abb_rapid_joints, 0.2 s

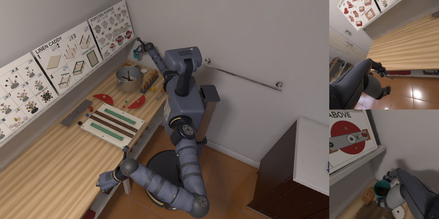R joints -12 44 67 94 23 -75 66, 297 -808 1054, 62 -16 -76, -24 -97 0, 46, tips 15 15 124, 24 76 125, 6 75 126, -10 43 56, -22 42 51. L joints 112 95 -96 126 79 -73 32, 430 399 1123, 0 0 -100, -100 0 0, 33, tips 14 -23 124, 23 -70 125, 6 -71 125, -10 -40 66, -22 -39 60. Torso joints 745. Base. Camera 274 784 2090, -12 -65 -75, -99 10 7
T_ROB_R: MoveAbsJ [-12.4,43.9,67.2,94.0,23.0,-74.7,66.2], vmax, fine, tool0;
T_ROB_R: g_MoveTo 45.5;
T_ROB_R: Set_thumb [15.1,15.0,124.3];
T_ROB_R: Set_index [23.6,75.5,125.5];
T_ROB_R: Set_middle [6.3,75.5,125.6];
T_ROB_R: Set_ring [-10.0,43.2,55.5];
T_ROB_R: Set_little [-21.9,41.8,50.7];
T_ROB_L: MoveAbsJ [112.4,95.0,-96.0,125.9,78.6,-73.0,32.5], vmax, fine, tool0;
T_ROB_L: g_MoveTo 32.5;
T_ROB_L: Set_thumb [14.5,-22.8,124.0];
T_ROB_L: Set_index [23.4,-69.8,125.2];
T_ROB_L: Set_middle [6.3,-70.8,125.2];
T_ROB_L: Set_ring [-9.8,-40.0,65.9];
T_ROB_L: Set_little [-21.6,-38.7,59.5];
Set_torso [744.6];
Set_base [0.0,0.0,0.0];

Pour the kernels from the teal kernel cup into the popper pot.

T_ROB_R: MoveAbsJ [-14.3,44.6,70.6,96.8,32.9,-77.1,57.8], vmax, fine, tool0;
T_ROB_R: g_MoveTo 30.5;
T_ROB_R: Set_thumb [16.3,33.1,121.3];
T_ROB_R: Set_index [22.7,67.6,124.0];
T_ROB_R: Set_middle [6.0,65.0,122.3];
T_ROB_R: Set_ring [-10.1,43.5,55.4];
T_ROB_R: Set_little [-21.5,41.8,50.7];
T_ROB_L: g_MoveTo 32.6;
T_ROB_L: Set_thumb [14.5,-22.2,124.0];
T_ROB_L: Set_index [23.4,-69.9,125.2];
T_ROB_L: Set_ring [-9.8,-39.9,65.8];
T_ROB_L: Set_little [-21.4,-38.7,59.6];
